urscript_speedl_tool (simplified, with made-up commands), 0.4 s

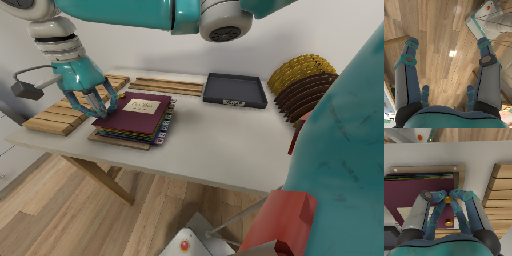R -224 206 257, 0 100 0, -53 -1 85, 12, tips 0 -12 123, 13 0 123, 0 14 124, -13 0 123. L -518 -99 -221, 0 100 0, 71 1 71, 126, tips 0 73 123, 73 0 123, 0 -73 123, -73 0 123. Base. Head -45 46. Camera 248, 0 72 70, 100 0 0

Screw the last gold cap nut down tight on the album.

right: speedl(in_tool([0.000, 0.002, 0.001, -0.01, -0.01, 2.24]), a=5)
right: rq_move(255)
right: set_thumb([0.000, 0.000, 0.000])
right: set_index([0.000, 0.000, 0.000])
right: set_middle([-0.002, 0.000, 0.000])
right: set_ring([0.000, 0.000, 0.000])
left: speedl(in_tool([0.000, 0.000, 0.000, 0.00, 0.00, 0.00]), a=5)
left: rq_move(0)
left: set_thumb([0.000, 0.000, 0.000])
left: set_index([0.000, 0.000, 0.000])
left: set_middle([0.000, 0.000, 0.000])
left: set_ring([0.000, 0.000, 0.000])
set_base([0.000, 0.000, 0.000])
set_head([0.00, 0.00])
